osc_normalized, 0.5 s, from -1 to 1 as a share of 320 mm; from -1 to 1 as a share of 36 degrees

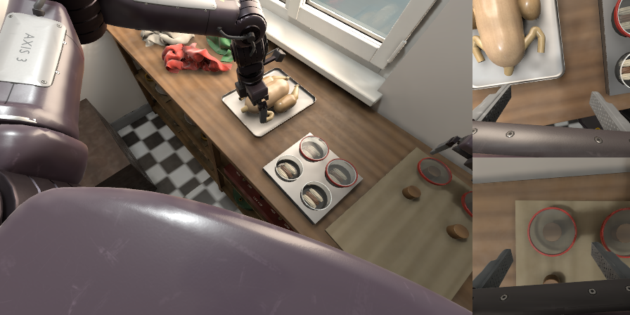R 580 -500 123, 25 -13 -96, -48 -88 0, 110. L 562 118 160, 12 -12 -99, -73 -68 0, 110. Base. Camera 117 21 660, 44 16 -89, 34 -94 0

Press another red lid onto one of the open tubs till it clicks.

[0.032, -0.021, -0.117, 0.001, 0.001, 0.006, -1.00, 0.000, -0.001, 0.000, 0.000, 0.000, 0.000, -1.00, 0.000, 0.000, 0.000]
